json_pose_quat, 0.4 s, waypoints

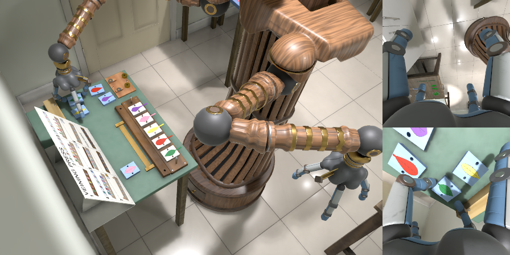R 751 -372 40, -1 0 -100, 100 -3 -1, 75, tips 0 -48 179, 140 0 163, 0 47 179, -146 0 157. L 148 626 346, 0 0 -100, 68 -74 0, 195, tips 0 110 179, 110 0 179, 0 -110 179, -110 0 179. Camera 831 803 1383, -31 -47 -83, -88 48 6
{"right": {"position": [0.751, -0.372, 0.040], "rotation": [0.002, -0.716, -0.698, 0.001], "gripper": 0.075, "thumb": [0.000, -0.048, 0.179], "index": [0.140, 0.000, 0.163], "middle": [0.000, 0.047, 0.179], "ring": [-0.146, 0.000, 0.157]}, "left": {"position": [0.148, 0.626, 0.346], "rotation": [0.000, -0.931, -0.364, 0.000], "gripper": 0.195, "thumb": [0.000, 0.110, 0.179], "index": [0.110, 0.000, 0.179], "middle": [0.000, -0.110, 0.179], "ring": [-0.110, 0.000, 0.179]}}

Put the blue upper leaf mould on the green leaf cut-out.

{"right": {"position": [0.751, -0.372, 0.020], "gripper": 0.076, "index": [0.146, 0.000, 0.157], "middle": [0.000, 0.048, 0.178], "ring": [-0.145, 0.000, 0.158]}, "left": {"position": [0.148, 0.625, 0.346]}}
